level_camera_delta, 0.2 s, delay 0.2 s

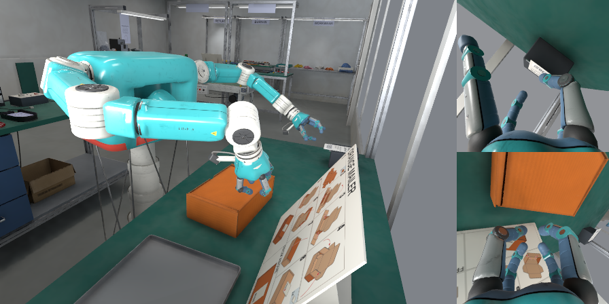R 88 329 602, 25 87 43, 79 -44 42, 30, tips 0 -22 124, 21 0 123, 0 22 123, -22 0 123. L 409 354 1131, 68 49 -54, -34 87 35, 32, tips 0 23 123, 94 0 111, 0 -23 123, -93 0 111. Base. Camera 475, 2 37 93, 100 -5 0

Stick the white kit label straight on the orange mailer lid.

R500500500500500500499t500500500i500500500m500499500r501500500 L524533498477485492501i503500497m500500500r496500497
